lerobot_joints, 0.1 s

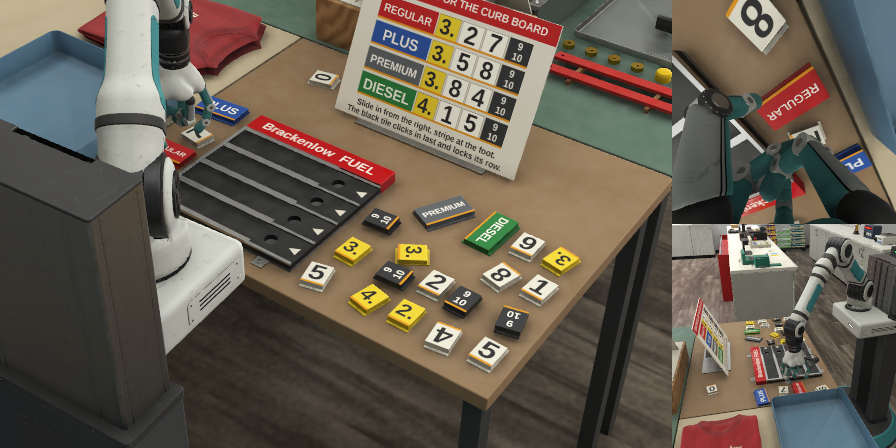R joints -34 40 96 1 44 35, 525 318 59, -1 0 -100, 100 -2 -1, 63, tips 0 -53 147, -20 7 93, 19 27 146, -19 27 146, 13 4 121. Torso joints 665. Base. Camera -823 -895 1280, 65 42 -63, 54 -84 0
{"j1.pos": -34.1, "j2.pos": 40.0, "j3.pos": 96.4, "j4.pos": 0.6, "j5.pos": 44.1, "j6.pos": 35.0, "grip.pos": 40, "thumb_x.pos": 0.0, "thumb_y.pos": -53.2, "thumb_z.pos": 146.6, "index_x.pos": -20.1, "index_y.pos": 6.5, "index_z.pos": 92.9, "middle_x.pos": 19.2, "middle_y.pos": 26.9, "middle_z.pos": 146.5, "ring_x.pos": -19.2, "ring_y.pos": 26.9, "ring_z.pos": 146.5, "little_x.pos": 12.7, "little_y.pos": 4.4, "little_z.pos": 121.0, "t1.pos": 665.3, "forward.pos": 0.0, "left.pos": 0.0, "turn_left.pos": 0.0}

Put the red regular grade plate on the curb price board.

{"j1.pos": -34.2, "j2.pos": 40.2, "j3.pos": 96.3, "j4.pos": 0.6, "j5.pos": 43.9, "j6.pos": 35.0, "grip.pos": 40, "thumb_x.pos": 0.0, "thumb_y.pos": -53.4, "thumb_z.pos": 146.4, "index_x.pos": -20.1, "index_y.pos": 6.3, "index_z.pos": 93.3, "middle_x.pos": 19.4, "middle_y.pos": 27.1, "middle_z.pos": 146.4, "ring_x.pos": -19.4, "ring_y.pos": 27.1, "ring_z.pos": 146.4, "little_x.pos": 14.5, "little_y.pos": 4.8, "little_z.pos": 119.0, "t1.pos": 665.3, "forward.pos": 0.0, "left.pos": 0.0, "turn_left.pos": 0.0}
